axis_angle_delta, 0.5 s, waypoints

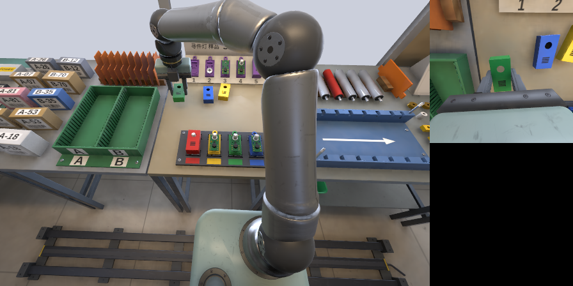R 519 313 59, 0 0 -100, 11 -99 0, 39. Camera 2 154 513, 54 3 -84, 5 -100 0

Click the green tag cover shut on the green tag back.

position: -11.2 -11.9 4.0; rotation: 0.10 0.08 -0.99 2.7; gripper: 2.8
